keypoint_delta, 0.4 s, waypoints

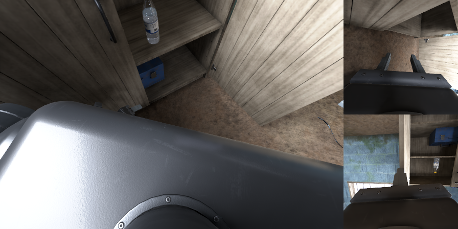R 648 461 221, -41 29 86, -89 7 -45, 0. L -176 599 251, 38 69 62, 68 -66 32, 55. Camera 993, 0 93 36, 100 0 0

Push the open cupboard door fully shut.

R535490569498489503491489498 L500500500500500500500500500
